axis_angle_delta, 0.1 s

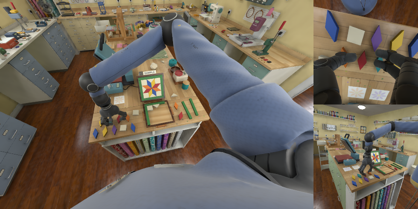R 542 187 45, -1 -1 -100, -11 99 -1, 44, tips 0 -34 158, 15 33 160, -15 33 160. Base. Head -12 52. Camera 130 -18 715, 59 -13 -80, -22 -98 0

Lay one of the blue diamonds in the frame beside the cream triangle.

position: -2.0 6.1 -0.1; rotation: 0.46 -0.05 0.89 1.1; gripper: 4.5; thumb: 0.0 0.0 0.0; index: 0.0 0.0 0.0; middle: 0.0 0.0 0.0
base: 0.0 0.0 0.0
